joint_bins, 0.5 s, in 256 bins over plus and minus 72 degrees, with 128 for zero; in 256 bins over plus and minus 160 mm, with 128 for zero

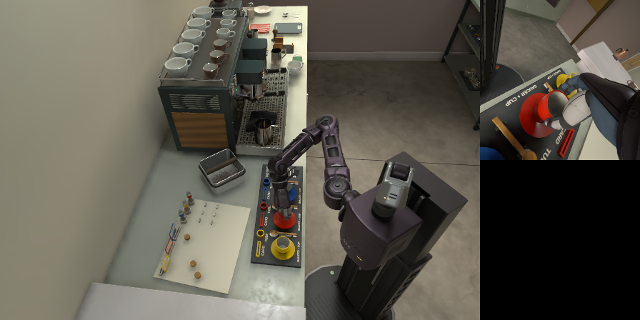R joints 80 128 -94 139 120 -61 -70, 184 -309 53, 0 0 -100, 37 93 0, 48, tips 14 9 105, 20 69 105, 6 69 105, -9 36 47, -18 35 43. Torso joints 641. Base. Camera 633 297 1208, -27 -61 -74, -87 48 -8

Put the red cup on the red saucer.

127 125 119 127 121 135 126 104 128 128 128 128 128 128 128 128 128 128 128 128 128 128 128 128 128 128 128
